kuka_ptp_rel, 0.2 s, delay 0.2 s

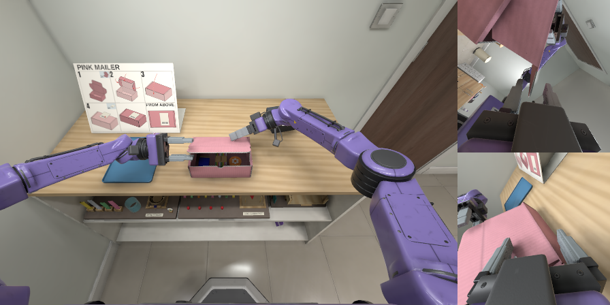R joints 83 22 81 47 -3 -74 -29, 649 -33 105, -3 87 -50, 77 -30 -56, 93. L joints 94 60 63 95 34 -68 26, 506 122 183, 0 -100 0, 59 0 81, 44. Torso joints 707. Base. Head 0 50. Camera 127 0 618, 64 0 -77, 0 -100 0

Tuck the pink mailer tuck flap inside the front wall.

L: PTP_REL {A1 -0.10, A2 0.05, A3 0.02, A4 -0.01, A5 0.02, A6 -0.09, A7 -0.28}
L: GRIP(0.0)
